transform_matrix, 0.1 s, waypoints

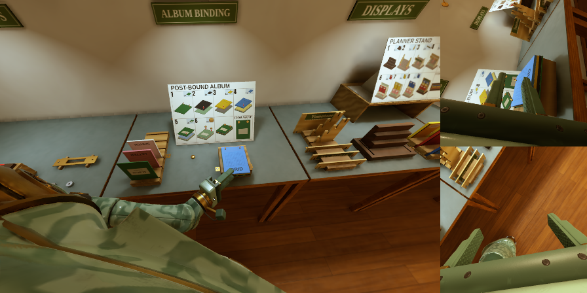R 305 -433 421, 42 -10 -90, -21 -98 1, 110. L 382 122 109, 95 -32 -1, -4 -8 -100, 28. Base. Head 26 49. Camera 111 33 591, 60 28 -75, 43 -90 0
right matrix: 0.882 -0.205 0.424 0.305 -0.181 -0.979 -0.096 -0.433 0.435 0.008 -0.901 0.421; gripper: 0.110
left matrix: -0.317 -0.040 0.947 0.382 -0.944 -0.082 -0.320 0.122 0.091 -0.996 -0.012 0.109; gripper: 0.028
base: 0.000 0.000 0.000
head: 0.446 0.851

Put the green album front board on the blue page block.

right matrix: 0.882 -0.205 0.424 0.305 -0.181 -0.979 -0.097 -0.433 0.435 0.008 -0.900 0.421
left matrix: -0.200 0.069 0.977 0.375 -0.976 -0.101 -0.193 0.137 0.086 -0.992 0.087 0.130
head: 0.429 0.849
